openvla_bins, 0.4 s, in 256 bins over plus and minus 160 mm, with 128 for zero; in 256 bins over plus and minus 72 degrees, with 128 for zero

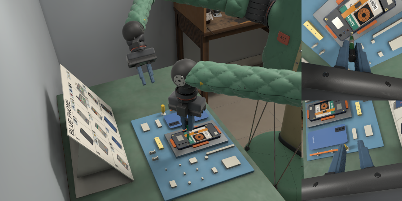R -10 -76 1229, 29 95 -13, -95 26 -19, 24. L 125 86 1057, 10 80 60, 86 23 -45, 12. Camera 829, -10 -80 -60

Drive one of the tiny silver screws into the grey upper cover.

128 128 128 128 128 128 56 128 128 127 136 193 176 0
